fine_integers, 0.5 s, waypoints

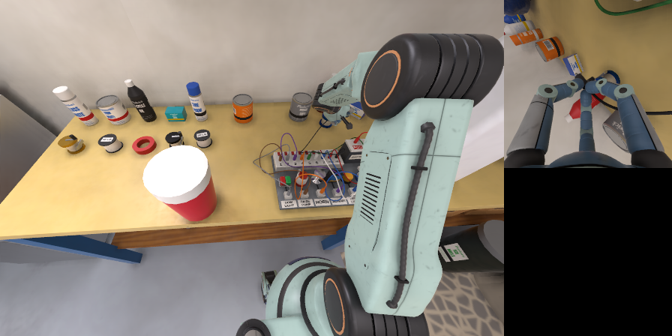R 627 -247 160, 41 -66 -63, 39 75 -53, 5, tips 0 -16 148, 7 0 141, -7 0 141. Base. Head -5 55. Camera 41 204 639, 57 -5 -82, -9 -100 0
62676,-24711,15980,3141,24111,-8984,464,0,-1621,14758,743,12,14114,-732,34,14093,0,0,0,-856,9584

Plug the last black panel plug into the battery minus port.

62005,-26034,20591,11011,20528,-7071,452,0,-1398,14692,-737,-404,13112,755,-414,13068,0,-99,0,-865,9581
